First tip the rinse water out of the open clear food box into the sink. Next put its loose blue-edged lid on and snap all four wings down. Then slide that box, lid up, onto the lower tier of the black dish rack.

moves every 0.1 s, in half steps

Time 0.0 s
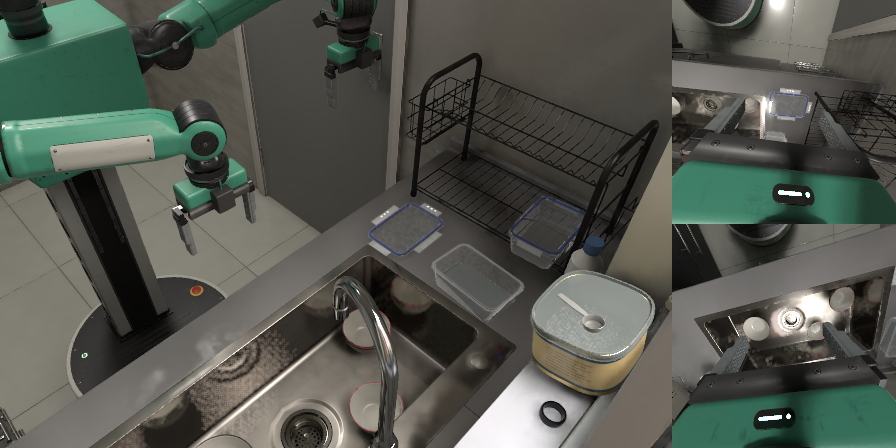C543 R447662420500600500576500565110e360596387 L507655520499600500577500564110e474611607

R497498501 L496498502
R497494501 L496494502
R497482501e503488502 L496482502e502488497
R497468501e503472502 L496468502e502472497
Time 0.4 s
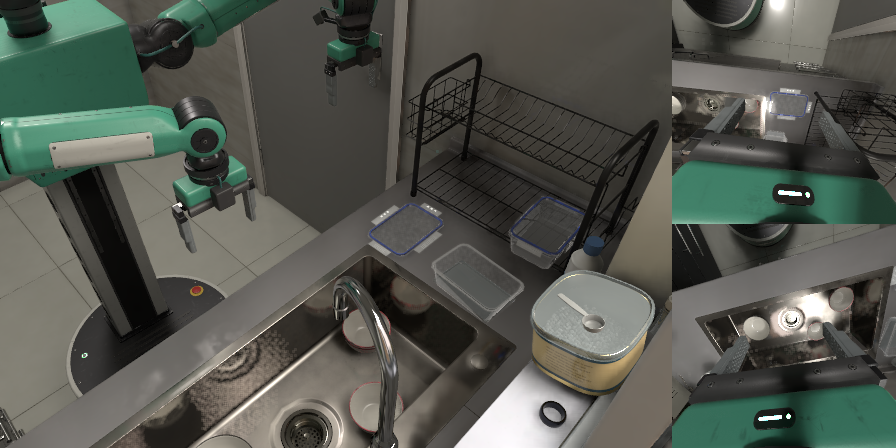C543 R448660420500600500576500565110e360595388 L507652520499600500577501564110e474610607

R494454501e503462502 L496454502e502462497
R494452501e503462502 L494450501e502460497
R496456499e504464501 L494456501e502462497
R497456501e504462501 L497456501e502460497
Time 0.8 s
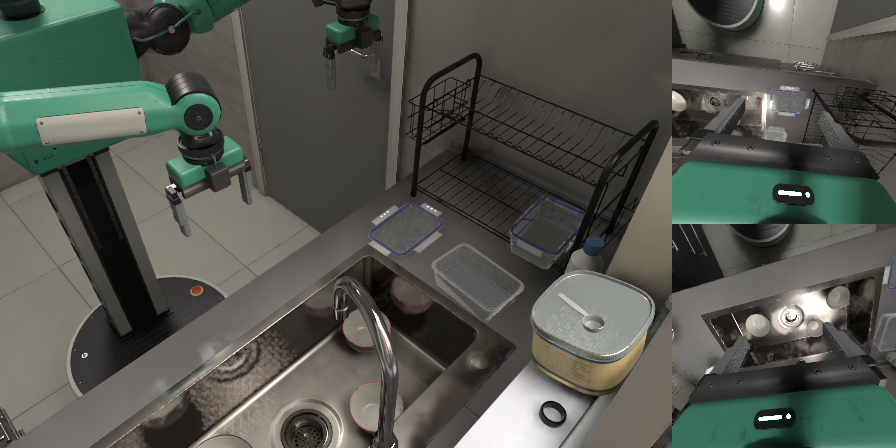C543 R447650420500600500576500565110e360586388 L507643520499600500577501564110e474601607

R497458501e504462501 L499456502e502460497
R497458501e504462501 L496458502e502460497
R496458499e504460501 L496458502e502460497
R496454499e503458502 L496454502e502456497
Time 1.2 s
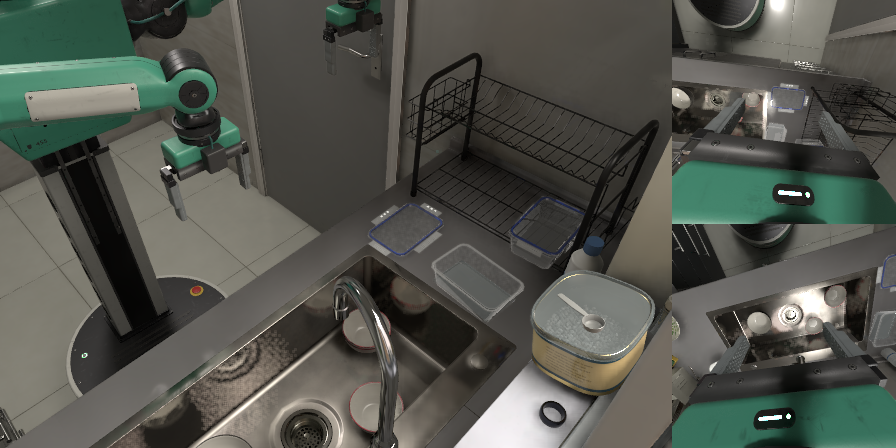C543 R447641420500600500576500565110e360577387 L507633520499600500577501564110e474592607

R497456501e503460502 L496454502e502458497
R497458501e505462503 L494456501e502460497
R497462501e504466501 L496462499e504464498
R497472501e506470499 L497474501e503468499
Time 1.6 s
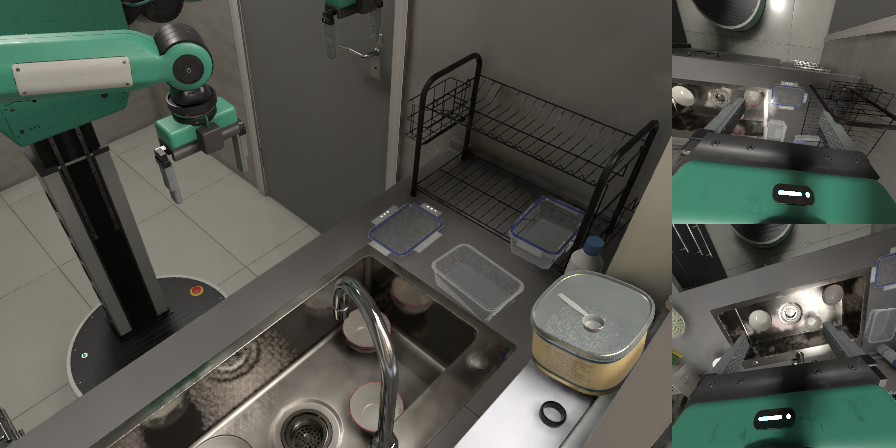C543 R447633420500600500576500565110e360568388 L507625520499600500577501564110e474583607

hold
hold
hold
hold
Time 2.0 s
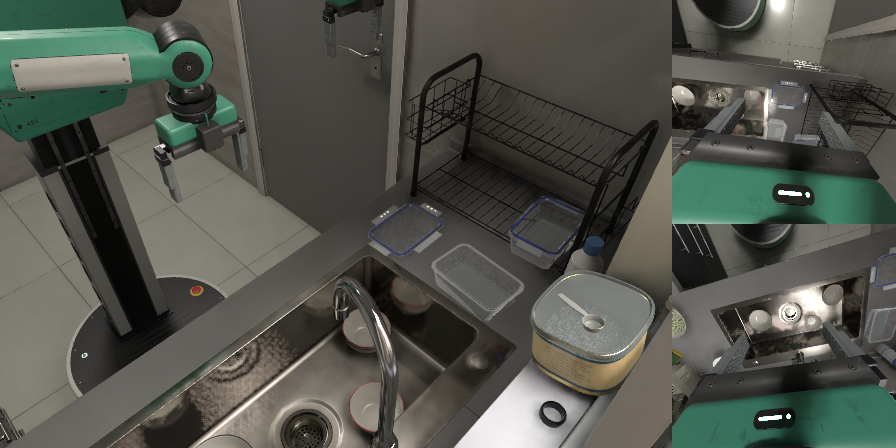C543 R448632420500600500576500565110e360566387 L507625520499600500577501564110e474581607

hold
R494496501
L499498502498498499500
L512504501496492499500e506518499
L527512499493484500500e511530495
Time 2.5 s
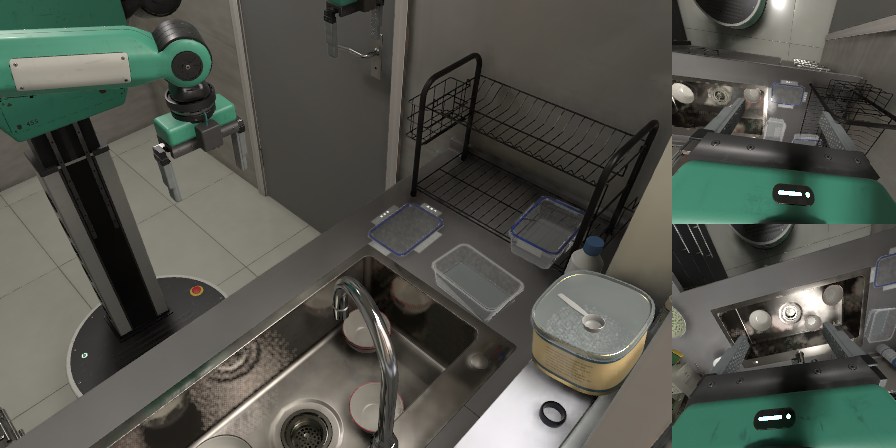C543 R447632420500600500576500565110e360566387 L508625520500600498575501566110e474582607

L542520495490474500500e516542491
L556530493487468501500e518558491
L567540491484462501500e522574486
L577552490484454501500
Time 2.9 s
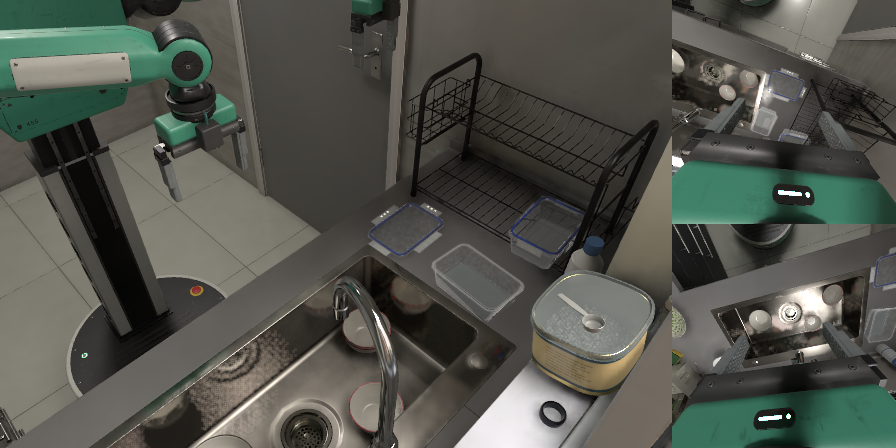C543 R447632420500600500576500565110e360566387 L521632518500599489559509580110e477592605

L582566486486448503500e527596472
L585580479485446504500e527596461
L582592469485446507500e528604446
L579604460489444509500e528604434
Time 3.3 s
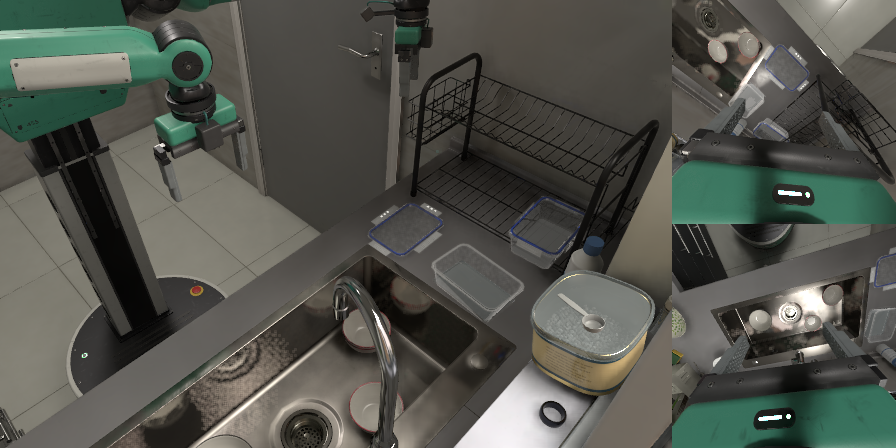C543 R447632420500600500576500565110e360566387 L540648513502598479523520595110e482612598

L572614452493442510500e527598422
L561616440496446509500e524592412
L549618429499448509500e521584403
L536614423503452507500e518574396
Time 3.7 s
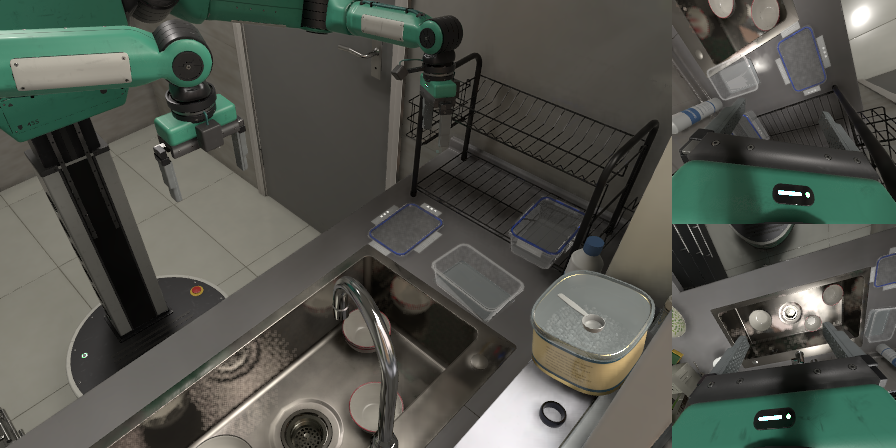C543 R447632420500600500576500565110e360566387 L554673501502597476482524595110e487631580

L525606418505456506500e515562391
L516596414507462505500e510552390
L508584415508466503500e506542392
L501570421507470500500e503532400
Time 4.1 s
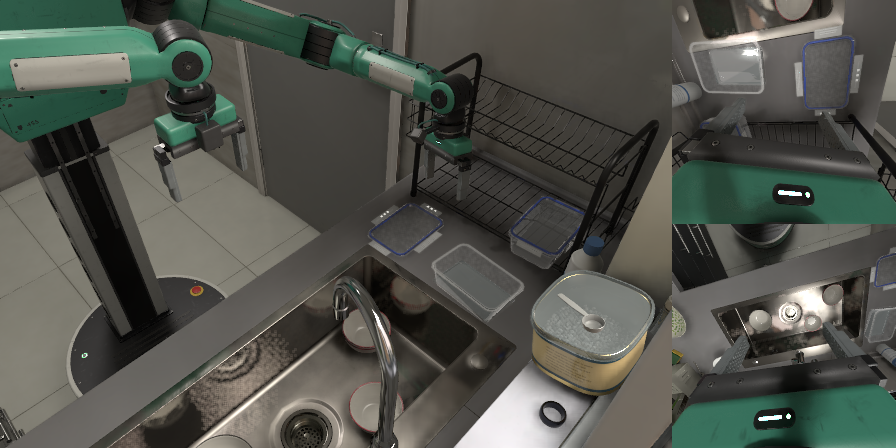C543 R447632420500600500576500565110e360566387 L559695483504598481454518587110e489642559

L497556427508476498500e500522408
L494544435508480496500e499516417
L493530447505484496500
L494520459505488496500
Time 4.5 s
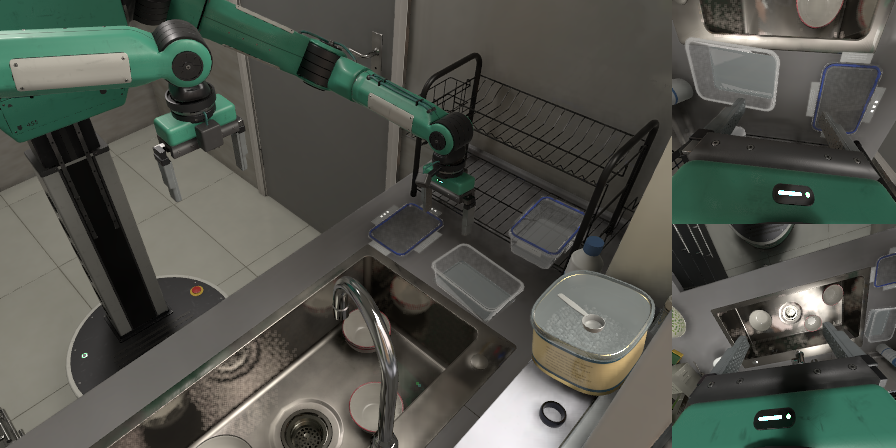C543 R447632420500600500576500565110e360566387 L559705469507599487441514579110e489646543

L494512474
L495504487501496498500
hold
L497496501
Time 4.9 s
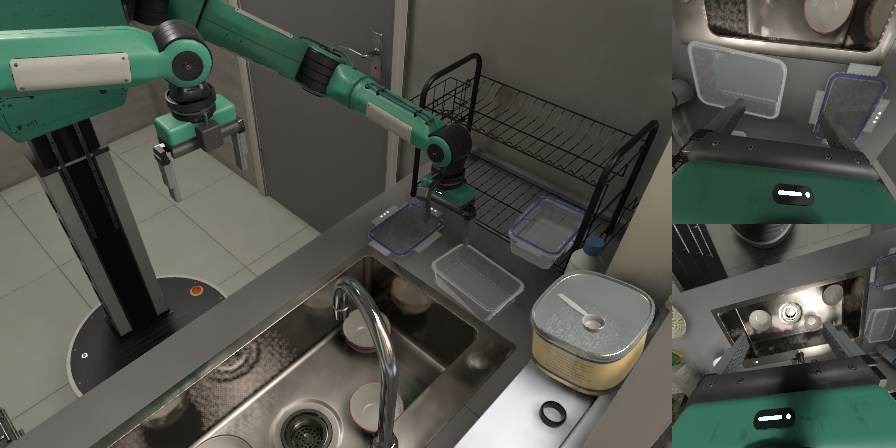C543 R447632420500600500576500565110e360566387 L558707465509599489438514577110e488646539

hold
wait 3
L494494501
hold
L494494501
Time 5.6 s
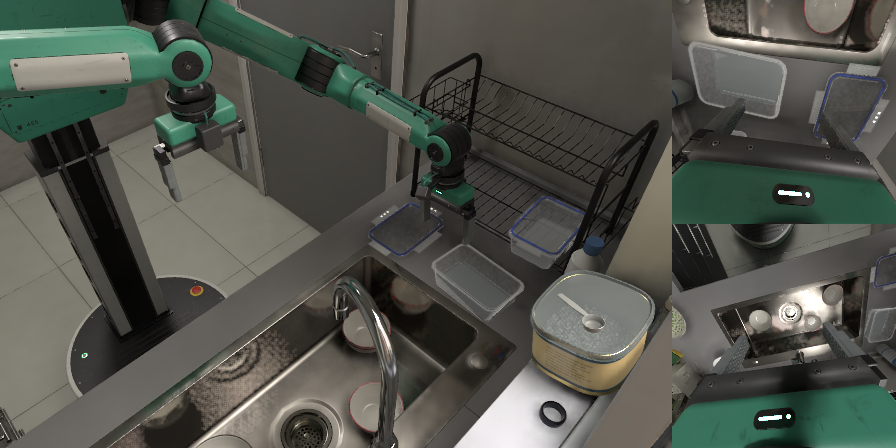C543 R447632420500600500576500565110e360566387 L558707465509599489438514577110e488646539

hold
hold
hold
L499516497500500500460
L503536495500500500460
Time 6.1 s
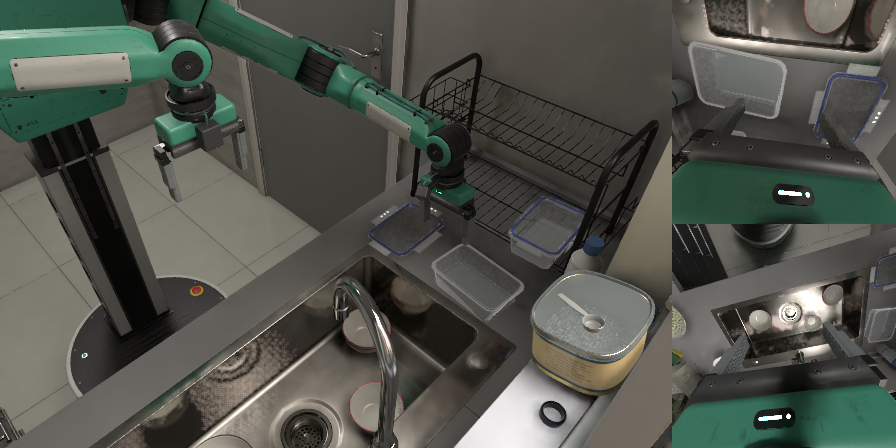C543 R447632420500600500576500565110e360566387 L558707465509599489438514577110e488647538

L507560490500500500460
L509574487501500498460
L505572489501502498475
L502558494
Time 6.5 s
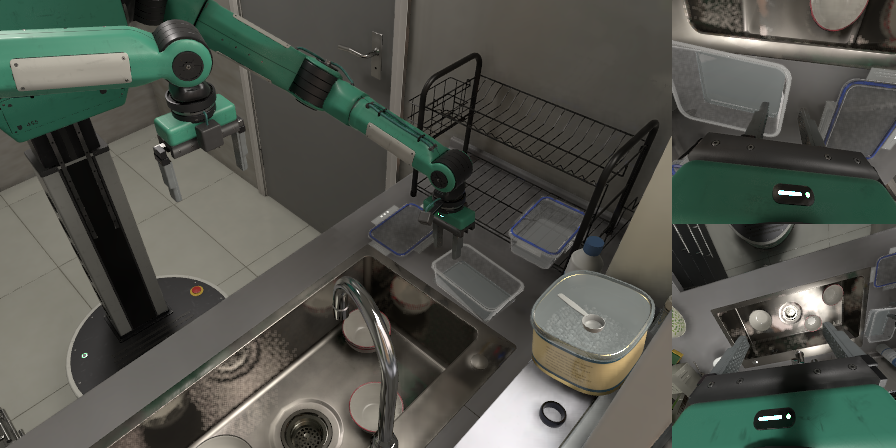C543 R447632420500600500576500565110e360566387 L561723462508599489438514578043e486649528

L499546497500500500500
L497536498
L497518498
hold
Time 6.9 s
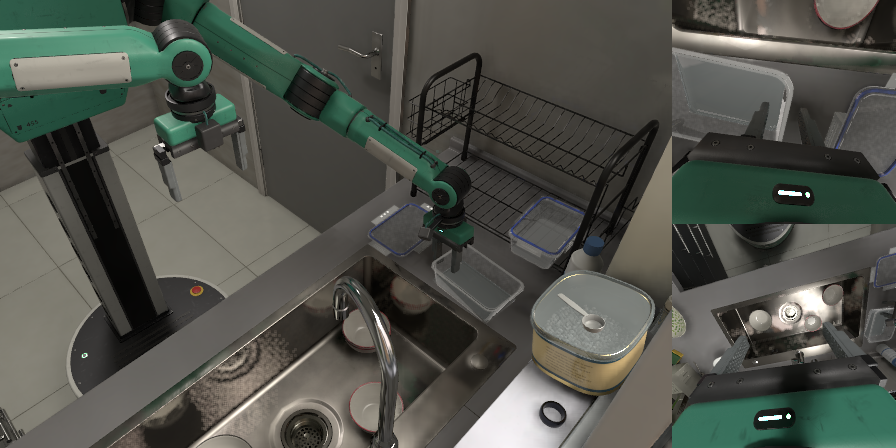C543 R447632420500600500576500565110e360566387 L562732461508599489438513578043e484650519

L496496502
L495496504501500498460
L495496504500500500460
L494494501500500500462
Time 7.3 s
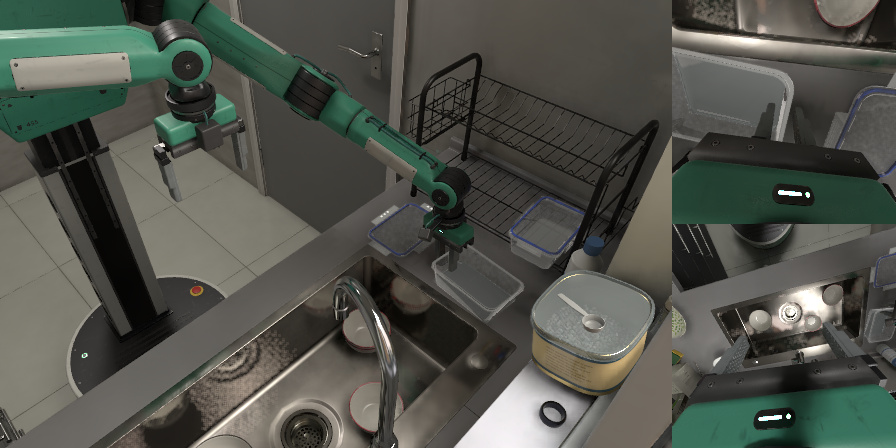C543 R447632420500600500576500565110e360566387 L562732461509599490438513578026e484650519

hold
hold
hold
hold
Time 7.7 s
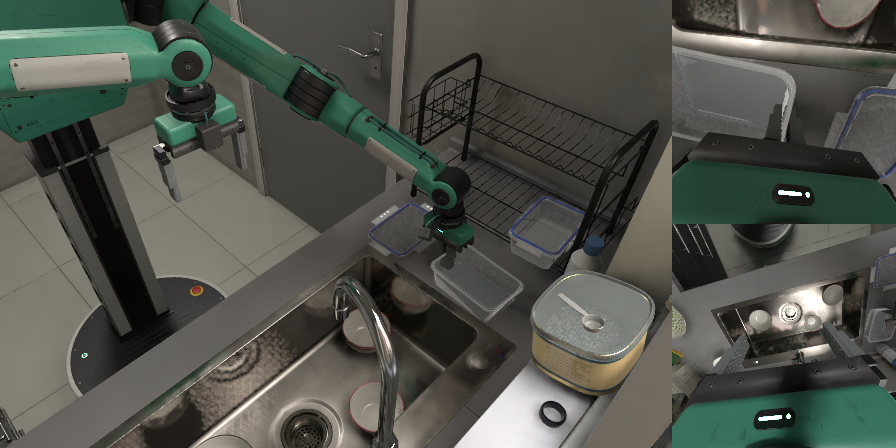C543 R447632420500600500576500565110e360566387 L562731461509599489438514578007e484650519

L495488504
L496476502
L497460501
L497450501
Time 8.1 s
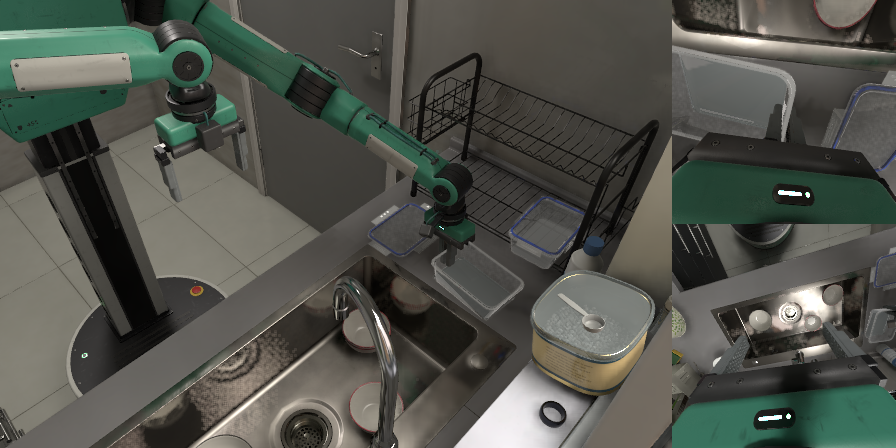C543 R448632420500600500576500565110e360566387 L562728461508599490438513578007e484649522

L496454502
L496468502
L496482499
hold
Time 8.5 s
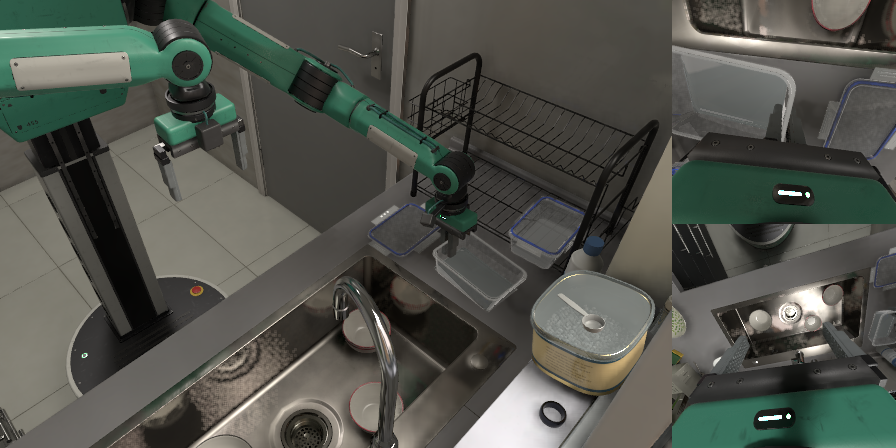C543 R447632420500600500576500565110e360566387 L562721462508599490438513578007e486649526

hold
hold
L478494497e502502511
L457494492496500499500
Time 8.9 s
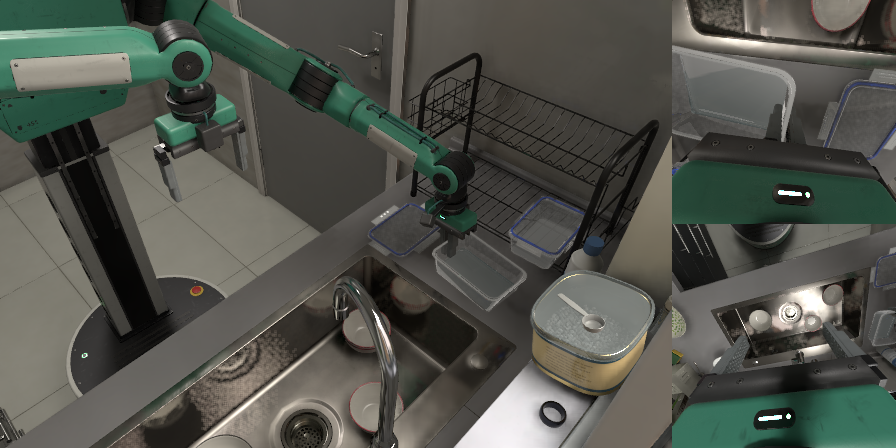C543 R447632420500600500576500565110e360566387 L560721461508599490438513578007e486649527

L426494488496500502500
L402494483495498504500
L388494479494500505500
L388492479495500507500
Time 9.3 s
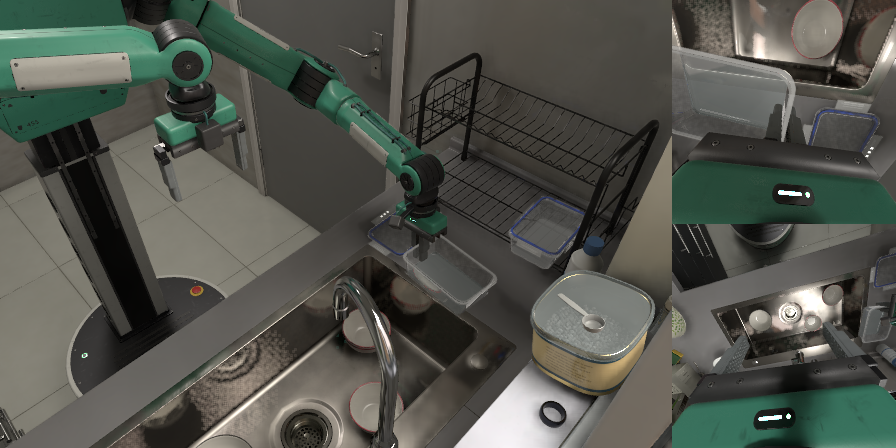C543 R447632420500600500576500565110e360566387 L541721458505599487438514577007e483655541

L388494479495500507500e486522531
L387496478495500507500e486520527
L386496479495500507500e485520521
L386494479495500507500
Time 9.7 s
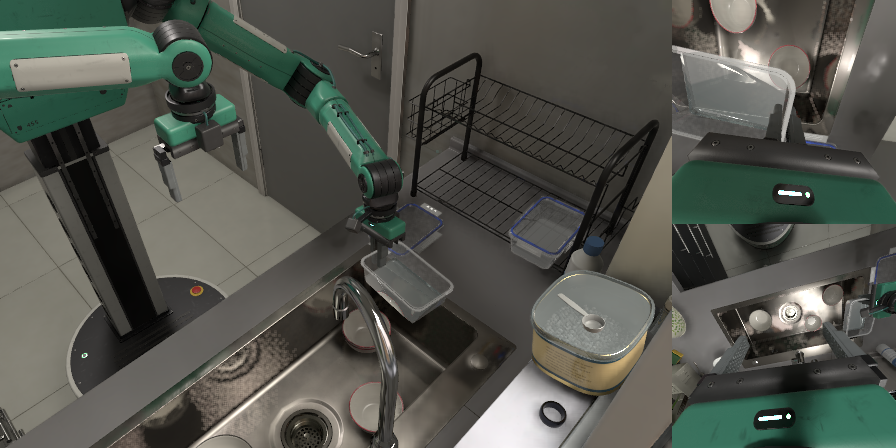C543 R447632420500600500576500565110e360566387 L517721454501599485437512577007e480660548

L384494478495500507500
L387494478495500507500
L388494479494500505500
L387496478494500505500
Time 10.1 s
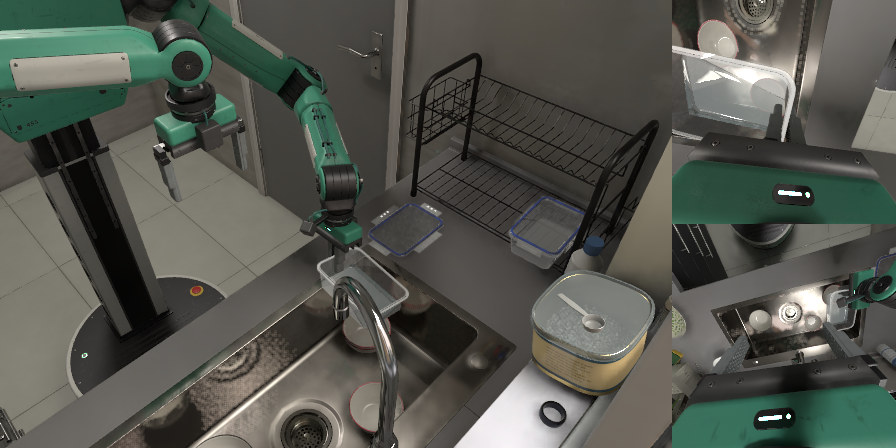C543 R447632420500600500576500565110e360566387 L496720450496598482437512577007e476665551

L387496478495500507500e480524491
L384496478495500507500
L384494478494500508500
L390492480492500512500
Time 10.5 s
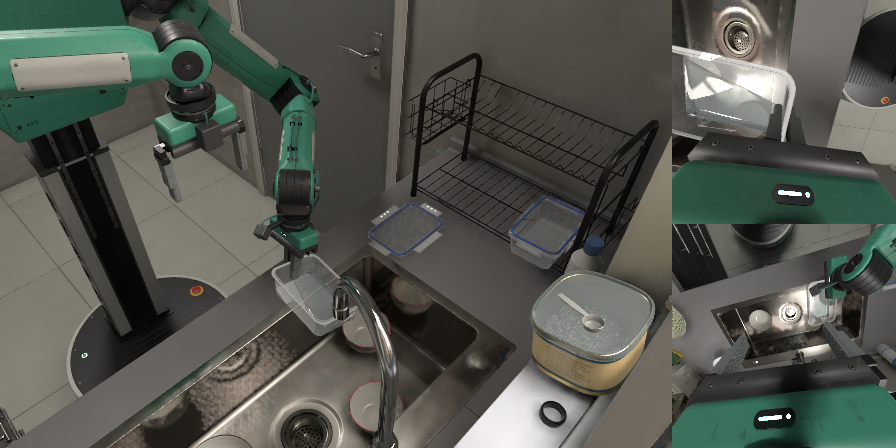C543 R447632420500600500576500565110e360566387 L471720445491597479436511576007e470671550

L417488484488500521500
L444482490484500530500
L475478495482500534500
L493480500481500535500
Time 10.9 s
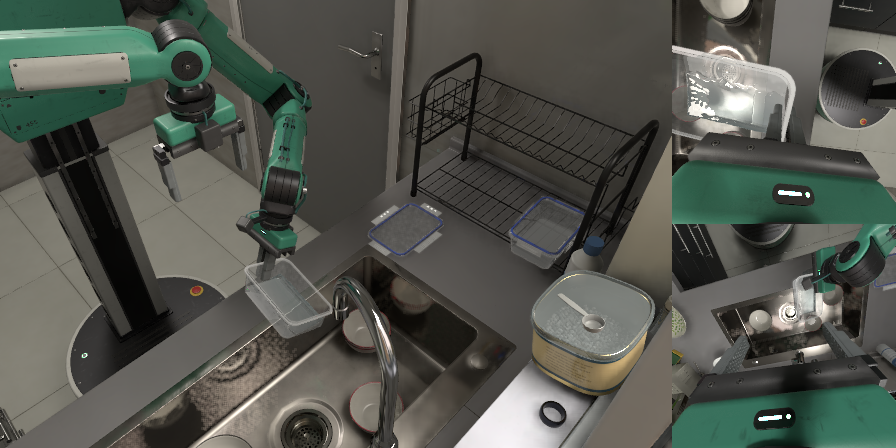C543 R447632420500600500576500565110e361566388 L455717443471591469435505575007e466675553

L503480502479500534500
L505480503482498534500
L505478503482498534500
L507480505482500534500
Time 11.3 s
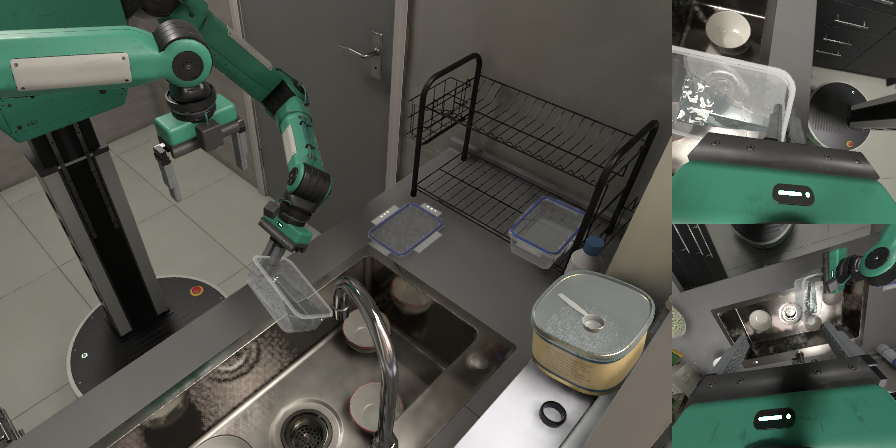C543 R447632420500600500576500565110e360566387 L457713443449575458434497575007e464676558

L508482506482500534500
L510484507482498534500
L512484508482498534500
L513486509482500534500
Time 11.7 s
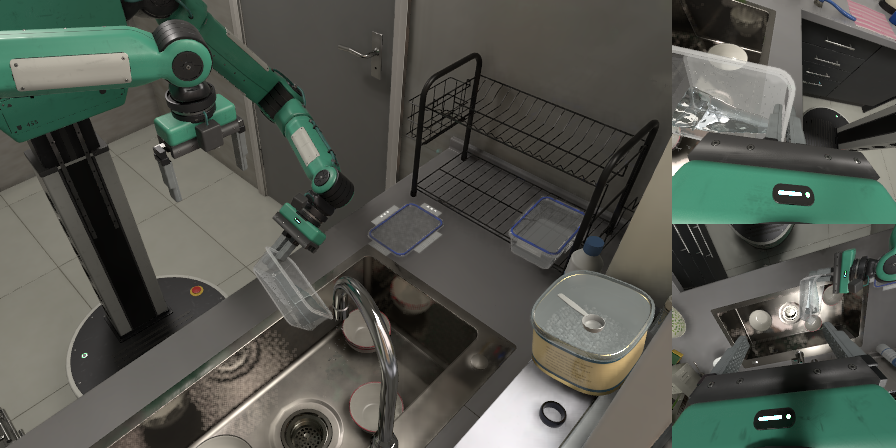C543 R447632420500600500576500565110e360566387 L459710444432553449435490576007e461678559

L513486509482500534500
L515488510482498534500
L516490511482498534500
L518492513482500534500
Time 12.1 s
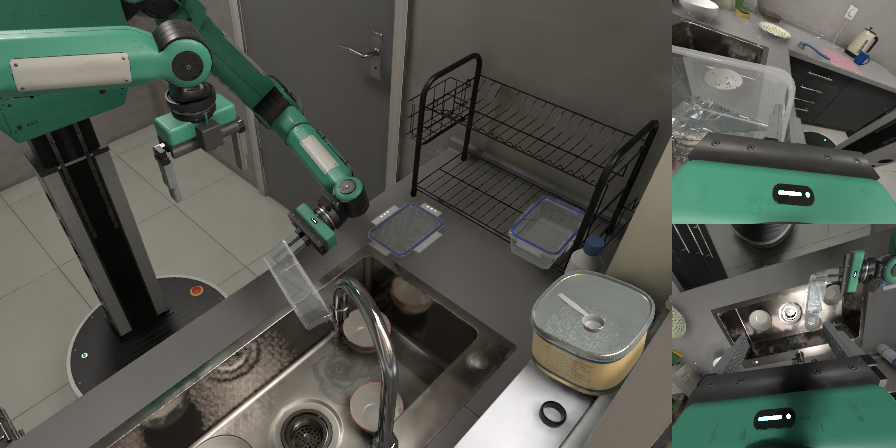C543 R447632420500600500576500565110e360566387 L463708446422527444439484577007e457682557

L518492513482500534500
L518494513482500534500
L521496512482500534500
L521498512483500532500
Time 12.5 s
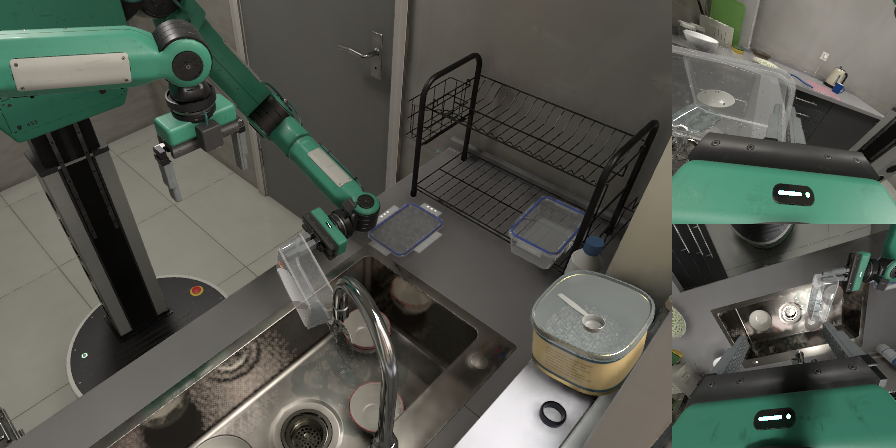C543 R447632420500600500576500565110e360566387 L469707449419499442443479580007e454684550

L515498510486500524500
L507500507490500518500
L502498504
hold
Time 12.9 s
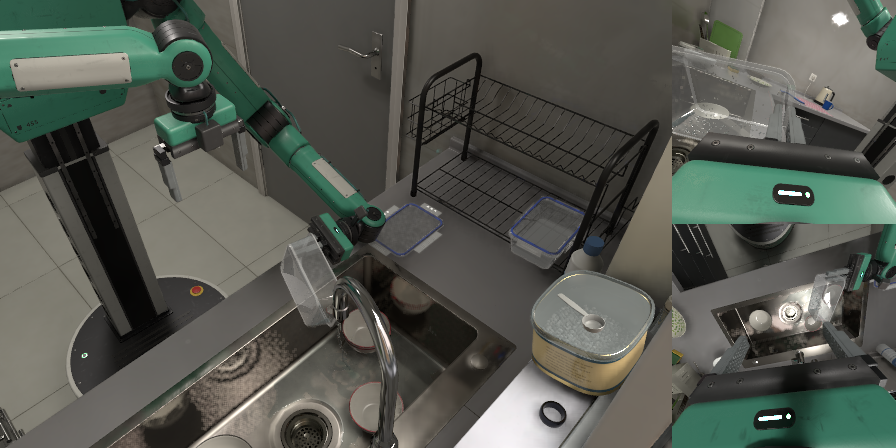C543 R447632420500600500576500565110e360566387 L472707450420483443447477581007e453685545

L497496501500500500500
hold
hold
hold
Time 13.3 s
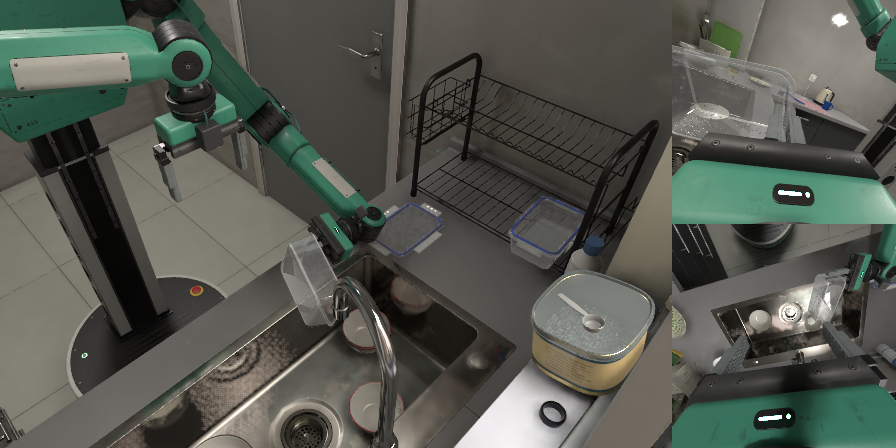C543 R447632420500600500576500565110e360566387 L472707450420483443447477581007e453685545

hold
hold
hold
hold
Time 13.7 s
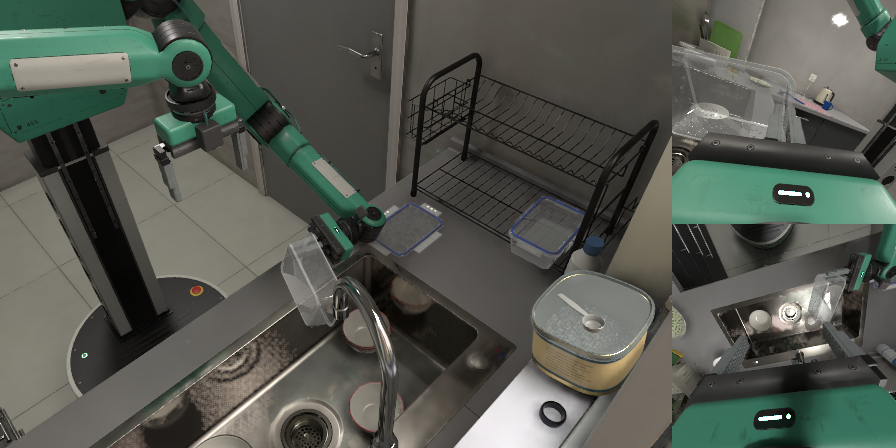C543 R447632420500600500576500565110e360566387 L472707450420483443447477581007e453685545

L494498501499502494500
L493498500496506488500
L488498499493512478500
L484498499492516473500
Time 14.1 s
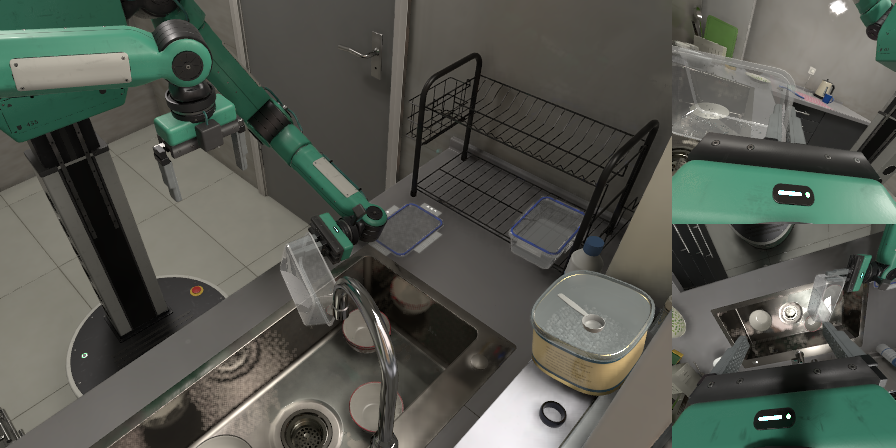C543 R447632420500600500576500565110e360566387 L471707450416489447449483584007e455684544

L482498497491518467500
L482498497491520467500
L482500497491520467500
L485500497489518466500
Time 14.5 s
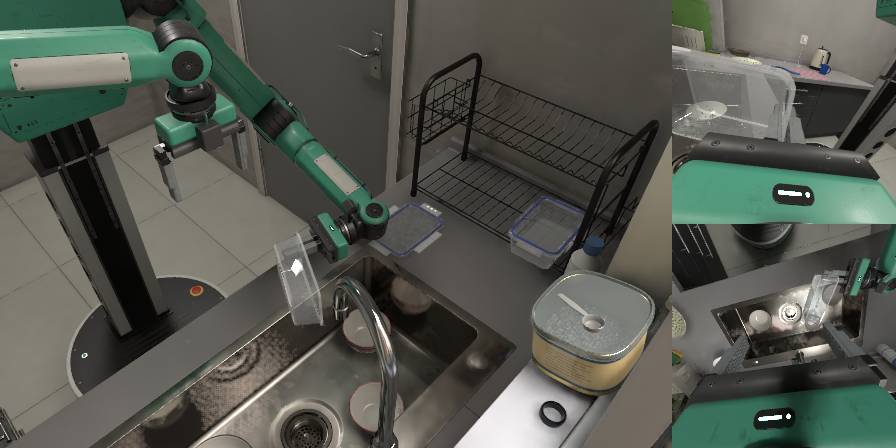C543 R447632420500600500576500565110e360566387 L468708450409504458458498591007e459681542

L485500497489518466500
L487498498491518467500
L487500498491518467500
L487502498490518469500
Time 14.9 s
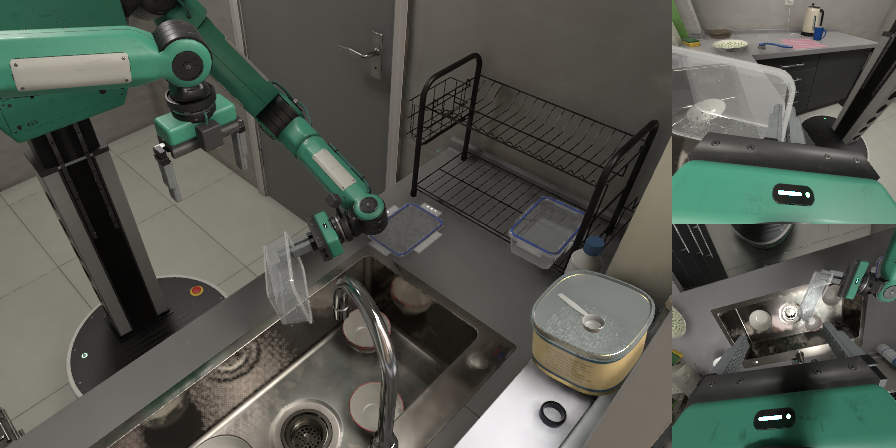C543 R447632420500600500576500565110e360566387 L465708449408525469472514595007e462679542

L488500496490518469500
L488502496491518467500
L488504496491518467500
L488506496491518467500
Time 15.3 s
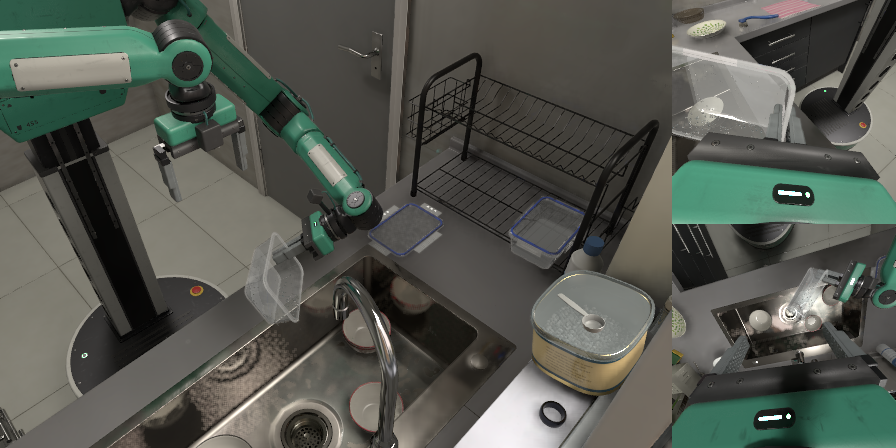C543 R447632420500600500576500565110e360566387 L463709449413544479490525596007e465677542

L491506496491518467500
L491506496490518469500
L491508496490518469500e515486496
L491508496491518467500
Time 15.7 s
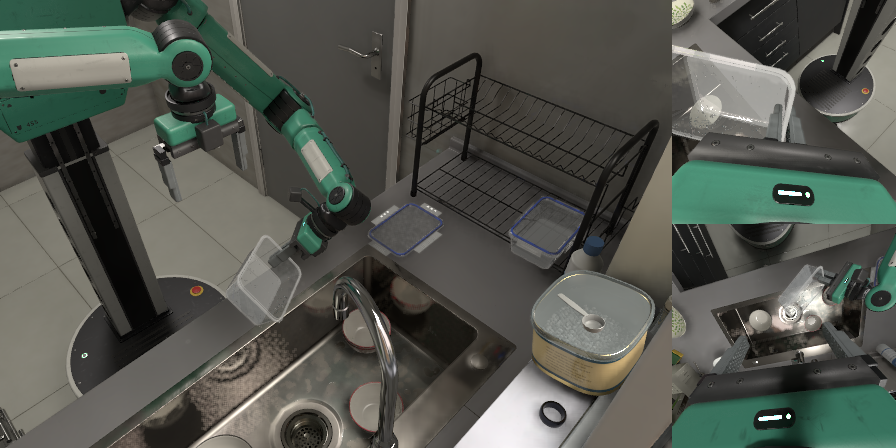C543 R447632420500600500576500565110e360566387 L461712448425565487512532594007e467674542

L492510494491518467500
L492510494491518467500
L492510494491518467500
L492512494491518467500
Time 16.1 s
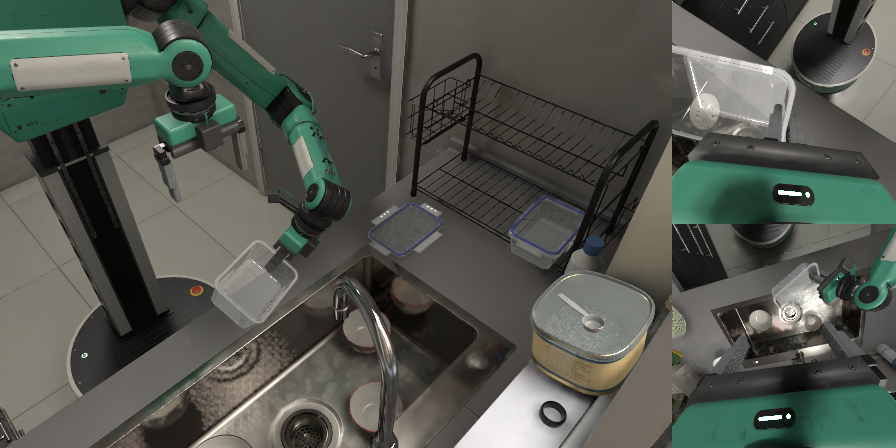C543 R447632420500600500576500565110e360566387 L460715446442581491533533589007e469672542

L492512494490520469500
L495512494490520469500
L495512494491518467500
L493512493491518467500
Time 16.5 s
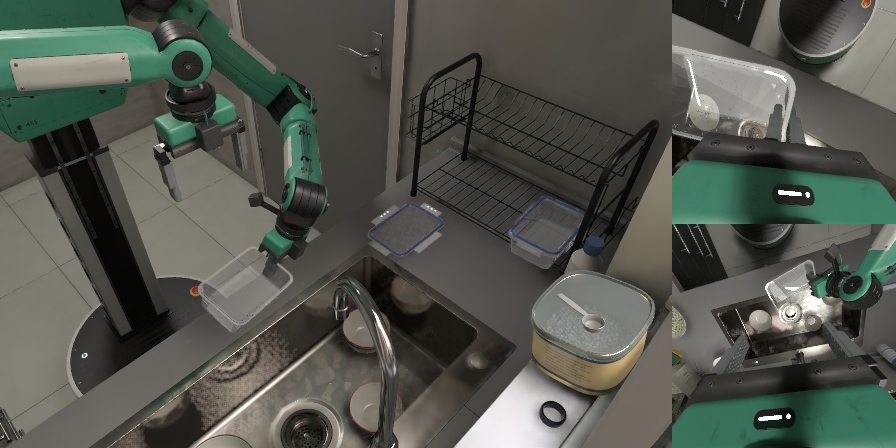C543 R447632420500600500576500565110e360566387 L459718445462592492552528580007e470672543

L493510493489518466500
L493510493490518469500
L493514493490516472500
L495520494493514475500
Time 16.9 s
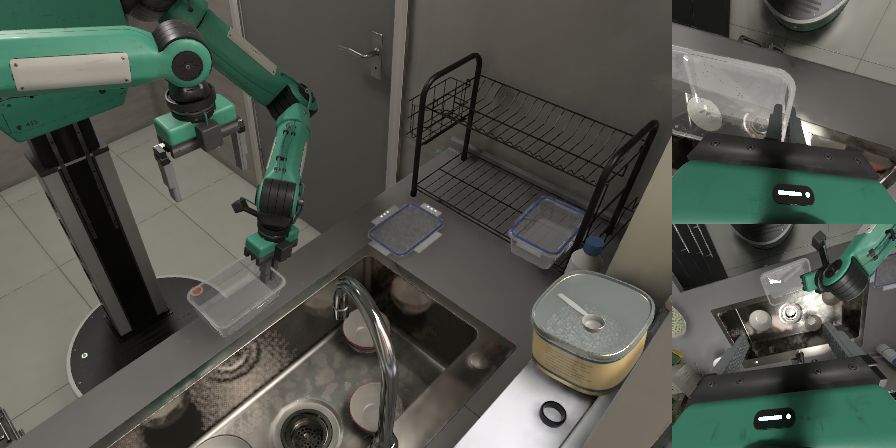C543 R447632420500600500576500565110e360566387 L458721444481598490566521572007e470671543

L497532498496508485500
L496542499497504493500
L497542501499502497500
L496534502501500498529
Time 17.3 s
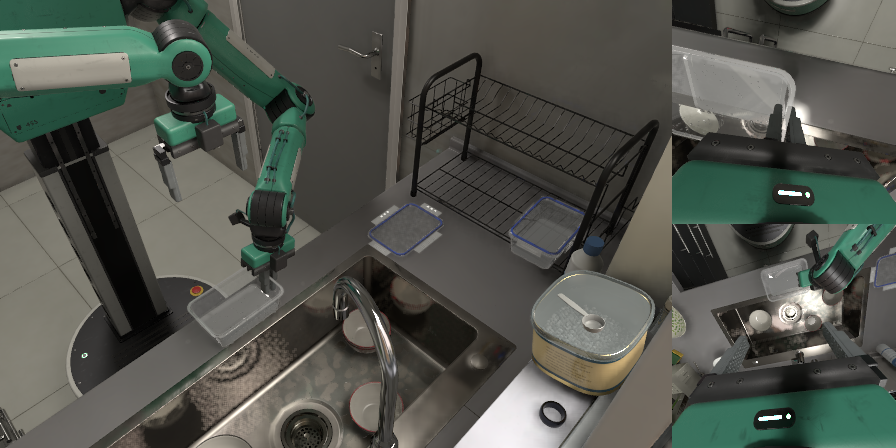C543 R447632420500600500576500565110e361566388 L457730443490599488572516567007e468673543

L497518501
hold
L497498501
hold
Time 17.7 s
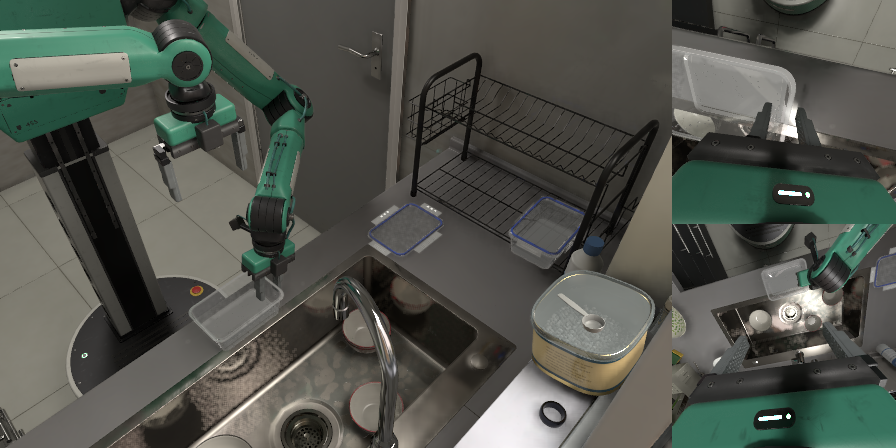C543 R447632420500600500576500565110e361566388 L457732443490599488572515568036e467674543

hold
hold
hold
hold
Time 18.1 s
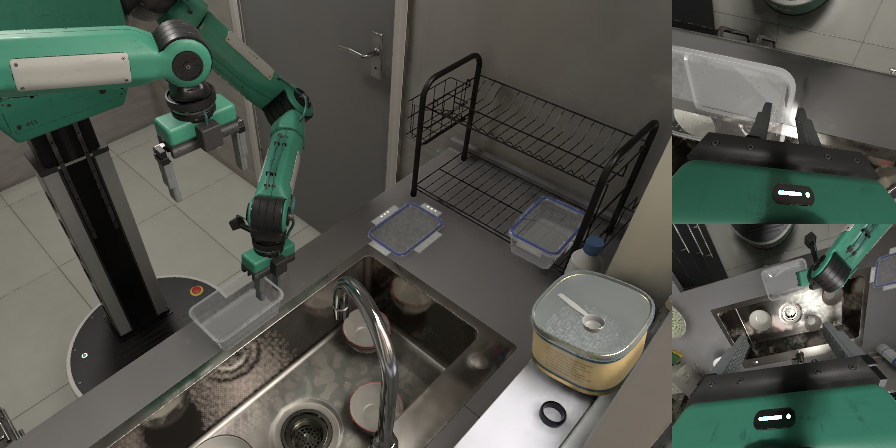C543 R447632420500600500576500565110e361566388 L457732443490599488572515568036e467674543

L500498500
hold
hold
hold
